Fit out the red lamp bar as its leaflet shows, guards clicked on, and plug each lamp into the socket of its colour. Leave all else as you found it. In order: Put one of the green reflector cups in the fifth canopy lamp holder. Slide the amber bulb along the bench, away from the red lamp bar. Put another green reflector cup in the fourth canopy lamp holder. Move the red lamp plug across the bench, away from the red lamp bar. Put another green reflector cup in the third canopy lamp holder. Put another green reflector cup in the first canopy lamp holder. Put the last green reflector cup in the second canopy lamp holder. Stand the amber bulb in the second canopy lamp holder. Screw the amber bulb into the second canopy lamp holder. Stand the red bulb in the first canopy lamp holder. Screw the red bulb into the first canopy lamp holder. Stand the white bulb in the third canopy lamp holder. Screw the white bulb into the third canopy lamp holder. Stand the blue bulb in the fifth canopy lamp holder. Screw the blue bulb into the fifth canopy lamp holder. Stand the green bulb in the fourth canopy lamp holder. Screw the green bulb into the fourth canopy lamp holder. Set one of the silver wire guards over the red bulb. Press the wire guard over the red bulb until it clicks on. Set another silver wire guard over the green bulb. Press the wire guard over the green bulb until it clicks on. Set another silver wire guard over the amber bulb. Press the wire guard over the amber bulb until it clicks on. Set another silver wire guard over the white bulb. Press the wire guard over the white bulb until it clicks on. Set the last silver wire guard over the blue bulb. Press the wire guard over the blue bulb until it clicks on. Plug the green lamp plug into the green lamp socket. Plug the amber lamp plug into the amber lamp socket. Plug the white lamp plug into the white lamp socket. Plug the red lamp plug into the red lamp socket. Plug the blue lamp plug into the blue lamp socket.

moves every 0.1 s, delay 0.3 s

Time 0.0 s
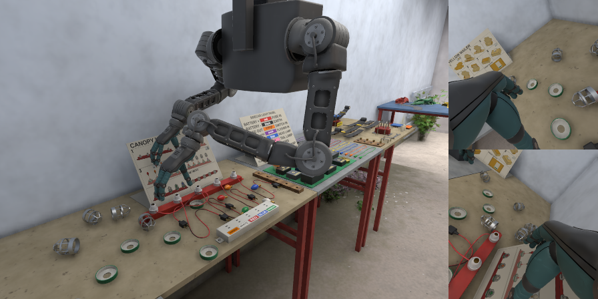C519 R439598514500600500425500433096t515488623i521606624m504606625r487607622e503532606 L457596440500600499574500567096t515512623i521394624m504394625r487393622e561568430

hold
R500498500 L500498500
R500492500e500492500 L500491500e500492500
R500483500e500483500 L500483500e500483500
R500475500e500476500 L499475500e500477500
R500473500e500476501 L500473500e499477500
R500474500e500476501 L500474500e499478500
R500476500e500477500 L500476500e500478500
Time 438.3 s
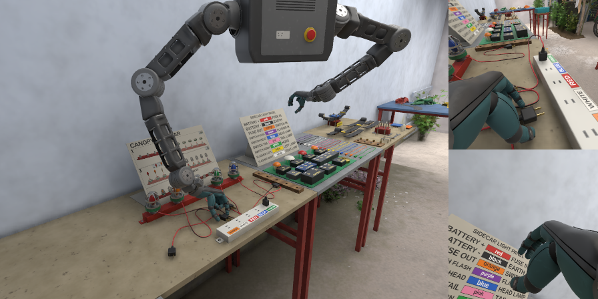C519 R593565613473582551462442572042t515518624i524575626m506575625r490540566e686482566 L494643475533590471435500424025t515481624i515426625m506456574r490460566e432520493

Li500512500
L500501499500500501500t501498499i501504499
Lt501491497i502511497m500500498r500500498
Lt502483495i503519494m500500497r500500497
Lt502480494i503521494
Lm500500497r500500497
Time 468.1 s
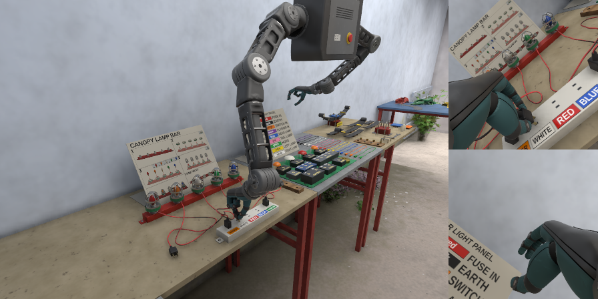C519 R607565672454582535436442551042t515518624i524575626m506575625r490540566e711482667 L508631458487599508558514419008t513469624i515437625m507455563r490457556e521511477

Lt505470488i506531486
Lt505472489i506529487
Lt505474491i505528489
Lt505475491i505526489
Lt504476492i504525490
Lt504477492i504524491
L501501502499500501500i504523491
L502501503497500503500
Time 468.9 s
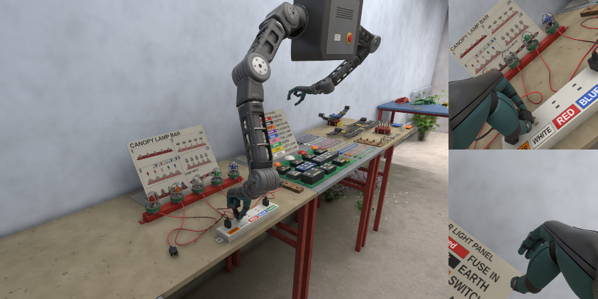C519 R607565672454582535436442551042t515518624i524575626m506575625r490540566e711482667 L508631458487599508558514419009t513470624i515437626m507455563r490457556e521511477

L503501504495500505500t505475492i505525491
L503501504495500505500t505474491i505526489
L503503504496500503500
L504505502t507476492i495522490m500500499
L501507501t508478493i501521492
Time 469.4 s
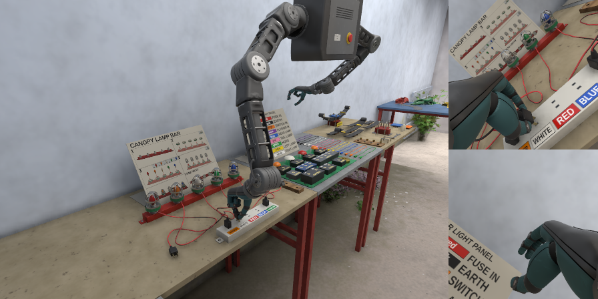C519 R607565672454582535436442551042t515518624i524575626m506575625r490540566e711482667 L508631459483598504557513419009t512470624i517437626m507455563r490457556e520509477

L500510501
L501513502t508478494i504520493
L503515503500500500500t508479494
L504514504i503519493
L505513505t508480494
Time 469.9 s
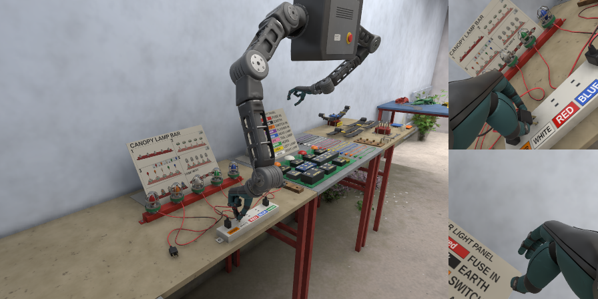C519 R607565672454582535436442551042t515518624i524575626m506575625r490540566e711482667 L508632459480598500557512419009t509471624i515439625m507455562r490457556e520509477

hold
Lt509478493i504521492
Lt509475492i504523491
Lt509474491i504525490
Lt510472491i504526489
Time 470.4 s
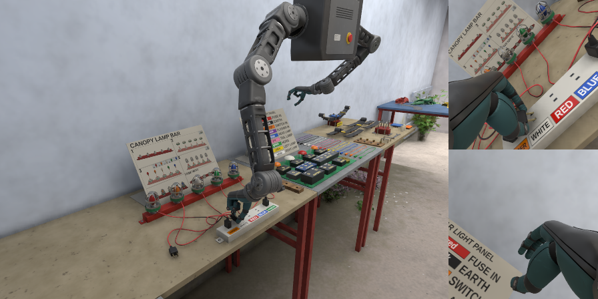C519 R607565672454582535436442551042t515518624i524575626m506575625r490540566e711482667 L507635458479598500557512418009t508471624i515438625m507455562r490457556e523513478

hold
Lt510473491
L507507505t510474491i505524490
L507506505t507482496i503516495
L507503505t502496499i501504499
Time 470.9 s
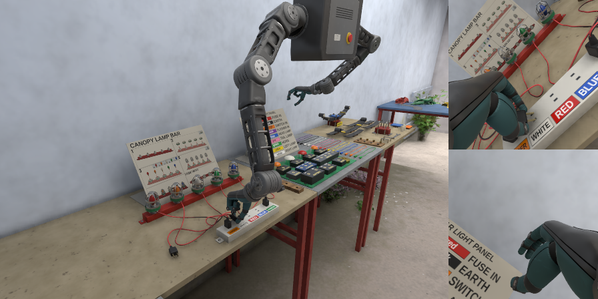C519 R607565672454582535436442551042t515518624i524575626m506575625r490540566e711482667 L507635458479598500557512419009t507470624i515439625m507455562r490457556e523513478

L507500505t500502500i500499500
L506496504500500498500t501504500i500497500
L502491502500498496500t502506500i500494500m500500501r500501501
L497485499500495492500t506506501i500492500m500501505r500502505
L496484498500492487500t506503501m500502508r500503506
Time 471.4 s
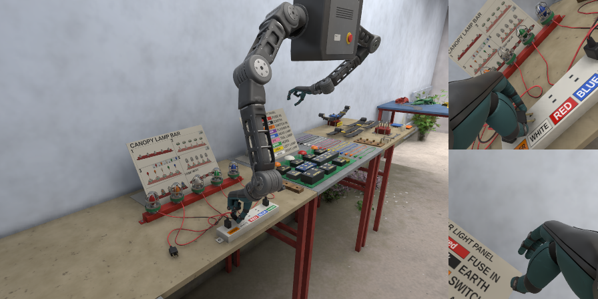C519 R607565672454582535436442551042t515518624i524575626m506575625r490540566e711482667 L508635459480598500557512419011t506472624i515437626m507455562r490457556e522512477

L498487499501492487500t506500501i500497500m500502508r500502507
L498490499501494490500m500500506r500501505
L500495499500497494500t502499500i500501500m500499504r500500504
Lm500500502
Lm500500502
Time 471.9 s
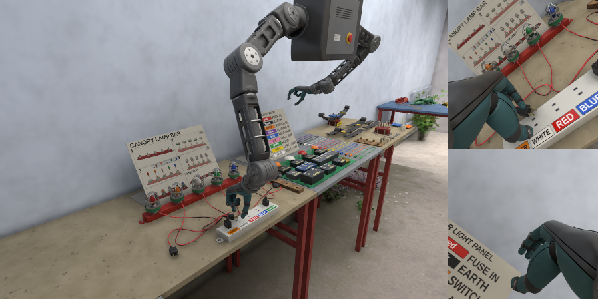C519 R607565673454582535436442551042t515518624i524575626m506575625r490540566e711482668 L508629459495600500565503424020t513478625i515429626m507457569r490460562e514502476

Lr500500501
Lt501502500i500498500
L500498500t501506500i500494500
L500496500
L500491500
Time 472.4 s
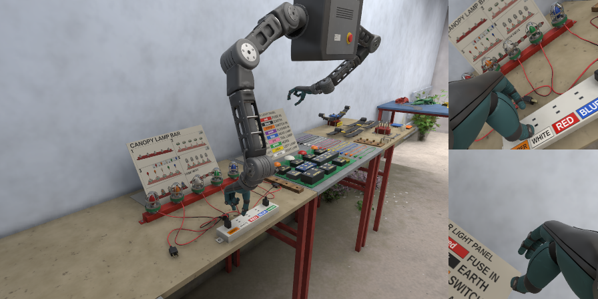C519 R607565673454582535436442551042t515518624i524575626m506575625r490540566e711482668 L508628459500600500567500426019t514477625i515430626m507457574r490460566e512500476

L500486500
L500480500
L500477500
L500477500
L500480500
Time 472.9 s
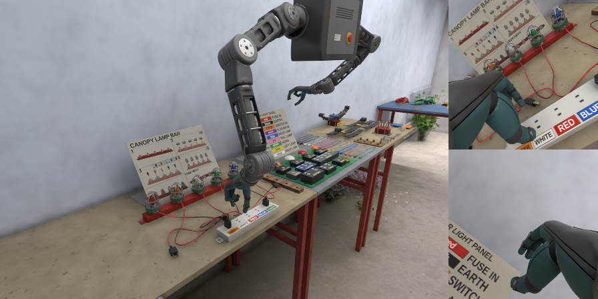C519 R607565673454582535436442551042t515518624i524575626m506575625r490540566e711482668 L508623459500600500567500426027t515482625i515424626m507457574r490460566e510497476

L500485500
L500490500
L500495500
hold
hold
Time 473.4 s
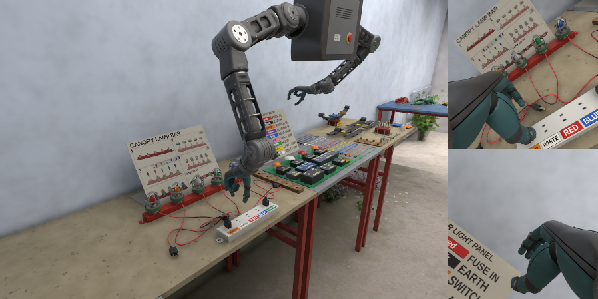C519 R607565673454582535436442551042t515518624i524575626m506575625r490540566e711482668 L508614459500600500567500426027t515483625i515424626m507457574r490460566e505487476

L500500500
B500505500
B500517500
B500532500
B500546500
B499557501
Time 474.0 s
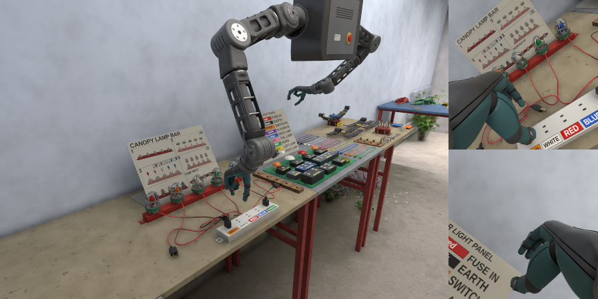C519 R607565672455582535436442550042t515518624i524575626m506575625r490540566e711482667 L508613459500600500567500426027t515483625i515424626m507457574r490460566e504486475

B499563501
B499565501
B500563500
B500557500
B500547500
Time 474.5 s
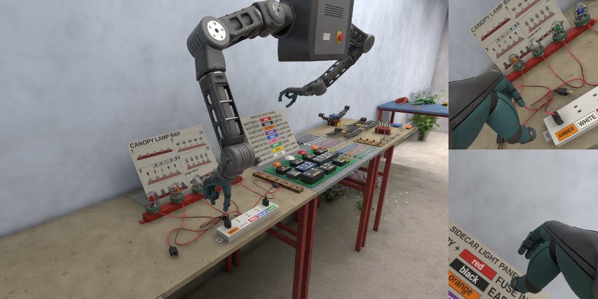C519 R587565654454582535436442550042t515518624i524575626m506575625r490540566e694482652 L489613441500600500567500426027t515483625i515424626m507457574r490460566e488486460

B499533500
B499518500
hold
hold
hold
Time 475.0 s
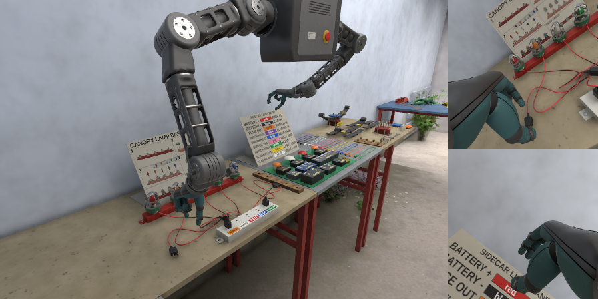C519 R569565638454582535436442550042t515518624i524575626m506575625r490540566e674482634 L471612424500600500567500426027t515483625i515424626m507457574r490460566e468486442

hold
hold
hold
L502499505501502499500t500497500i500502500
L504497511502505497500t500498500
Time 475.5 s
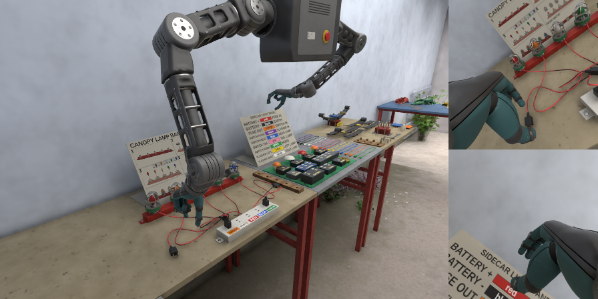C519 R569565638454582535436442550042t515518624i524575626m506575625r490540566e674482633 L471613424500600500567500426027t515483625i515424626m507457574r490460566e467486441

L507497522505509494500
L510498531506513491500
L514502542508518488500
L516506550509521485500
L517513554509523483500
L517520553507524482500
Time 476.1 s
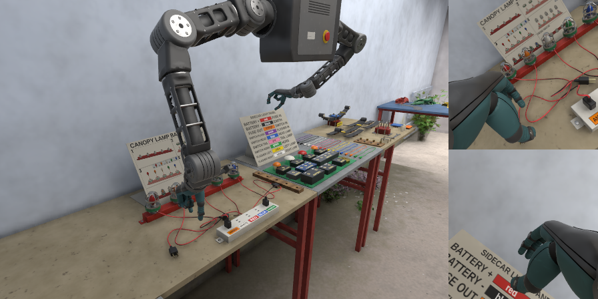C519 R569565638454582535436442550042t515518624i524575626m506575625r490540566e673482633 L474612432507600505558500419025t515481625i515426626m507457574r490460566e465484442

L516528549505524482500
L515533546504523482500
L512533538502520484500
L509530530501517487500
L506523519500512491500
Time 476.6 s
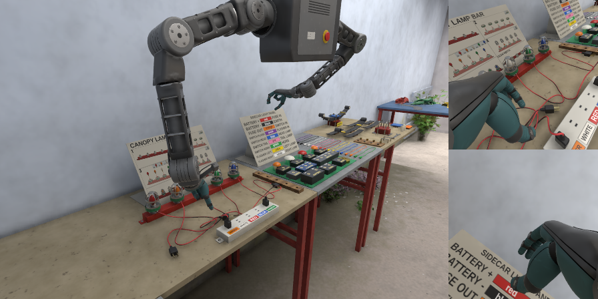C519 R569565638454582535436442550042t515518624i524575626m506575625r490540566e673482633 L483619458537592508523500403025t515481625i515426626m507457574r490460566e463489445

L504515512500508494500
L503507505500504497500
hold
hold
L500500500
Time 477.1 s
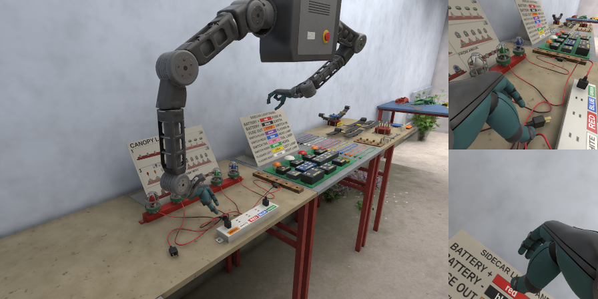C519 R569565638454582535436442550042t515518624i524575626m506575625r490540566e673482633 L488632471556583498497500400025t515481625i515426626m507457574r490460566e465506455

hold
L501502500
L505504500
L509509500
L512514501499499501500
L512517501
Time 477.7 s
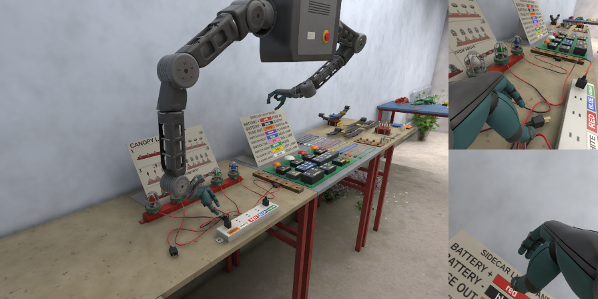C519 R569565638454582535436442550042t515518624i524575626m506575625r490540566e673482633 L488633472557582497495500400025t515481625i515426626m507457574r490460566e465507456

L511517500500500501500
L506515499500500501500
L503510500
L501506500
hold
